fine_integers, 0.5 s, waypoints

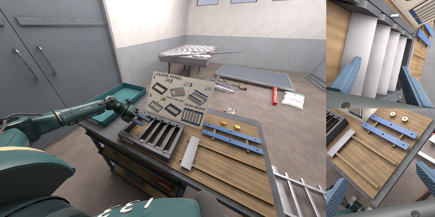R 348 -391 289, 53 48 -70, 64 -77 -5, 110. L 500 273 96, 23 -74 -64, -9 -67 74, 62. Base. Camera 111 28 539, 75 25 -61, 32 -95 0
34801,-39097,28867,-25003,-8752,-10221,11000,50021,27266,9619,22787,147,3176,6198,0,0,0

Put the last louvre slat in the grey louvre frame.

34805,-39122,28857,-25002,-8751,-10221,11000,45172,12847,13480,27030,-980,4145,6198,-1,-13,0
